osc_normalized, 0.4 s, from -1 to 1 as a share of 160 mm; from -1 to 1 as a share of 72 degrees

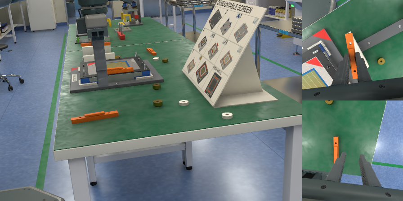R 480 -450 129, 0 0 -100, 0 -100 0, 37. L 492 266 104, -1 0 -100, 35 94 0, 17. Base. Camera 449 -1376 385, 15 93 -33, 98 -19 -7

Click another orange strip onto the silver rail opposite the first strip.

[0.001, -0.005, -0.003, 0.000, 0.000, 0.000, 0.42, 0.106, -0.211, -0.101, -0.002, 0.002, 0.145, 1.00, 0.000, 0.000, 0.000]
